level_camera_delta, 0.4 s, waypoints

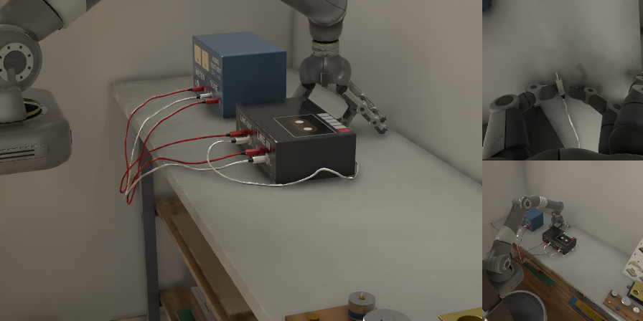R 184 565 1720, 3 100 9, 99 -2 -12, 20, tips 0 -23 158, 30 125 157, 0 20 160, -30 125 157. Base. Camera 571, 0 35 94, 100 1 0

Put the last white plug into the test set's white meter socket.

R500505501500496500489t500505500i500500500m500493500r500501499 B500500500
